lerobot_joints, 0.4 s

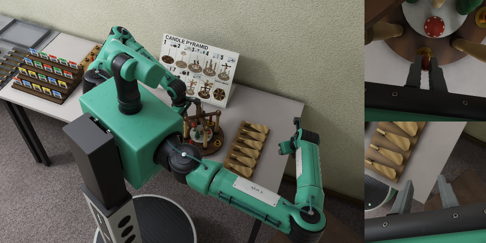R joints 100 79 -110 113 -80 58 -29, 526 -381 214, 21 35 -91, 85 -52 -1, 40. L joints 77 43 -107 125 63 -63 13, 420 114 72, 6 -20 -98, -96 -27 0, 12. Torso joints 679. Base. Camera -389 -718 1473, 44 46 -77, 72 -70 -1
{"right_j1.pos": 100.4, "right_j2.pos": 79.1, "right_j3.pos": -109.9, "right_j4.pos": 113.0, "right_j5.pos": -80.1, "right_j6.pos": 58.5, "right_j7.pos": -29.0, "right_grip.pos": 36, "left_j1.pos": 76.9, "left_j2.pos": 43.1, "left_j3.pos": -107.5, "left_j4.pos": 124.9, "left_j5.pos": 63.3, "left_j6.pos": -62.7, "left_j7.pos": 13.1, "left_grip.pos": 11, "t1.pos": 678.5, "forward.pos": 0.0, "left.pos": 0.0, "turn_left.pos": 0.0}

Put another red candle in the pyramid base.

{"right_j1.pos": 100.4, "right_j2.pos": 79.2, "right_j3.pos": -110.0, "right_j4.pos": 113.0, "right_j5.pos": -80.2, "right_j6.pos": 58.5, "right_j7.pos": -29.0, "right_grip.pos": 36, "left_j1.pos": 76.9, "left_j2.pos": 43.0, "left_j3.pos": -107.5, "left_j4.pos": 124.8, "left_j5.pos": 63.5, "left_j6.pos": -62.8, "left_j7.pos": 13.0, "left_grip.pos": 24, "t1.pos": 678.7, "forward.pos": 0.0, "left.pos": 0.0, "turn_left.pos": 0.0}
